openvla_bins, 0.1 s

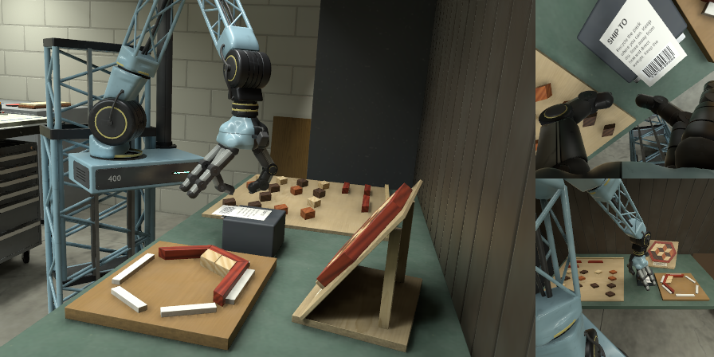R -62 31 1066, -6 98 21, -90 4 -44, 34, tips 0 -30 158, 30 125 157, 0 27 160, -30 125 157. Base. Camera 361, 6 -98 -21

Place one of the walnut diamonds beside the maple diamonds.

131 125 149 128 137 130 57 128 128 128 128 128 128 128 128 128 128 128 128 128 128 128
